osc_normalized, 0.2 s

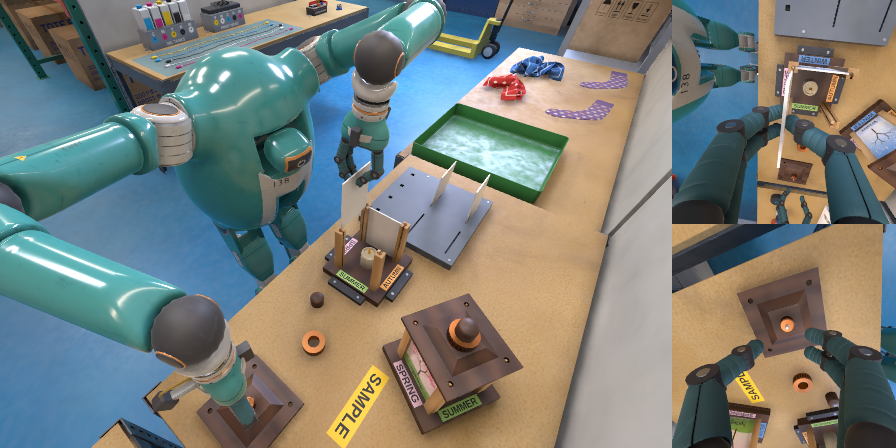R 447 -442 88, 1 1 -100, -96 27 -1, 45, tips 0 -32 145, 12 31 147, -12 30 146. L 379 -38 242, -10 -1 -100, 99 5 -10, 0, tips 0 8 145, 12 -6 147, -12 -8 146. Base. Camera 658 -465 647, -42 54 -73, 78 62 1

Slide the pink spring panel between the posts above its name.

[0.000, 0.000, 0.000, 0.000, 0.000, 0.000, 0.28, 0.000, 0.000, 0.000, 0.000, 0.000, 0.000, 0.000, 0.000, 0.000, -0.001, 0.001, -0.032, 0.000, 0.000, 0.000, 1.00, 0.000, 0.000, 0.000, 0.000, 0.000, 0.000, 0.000, 0.000, 0.000, 0.000, 0.000, 0.000]
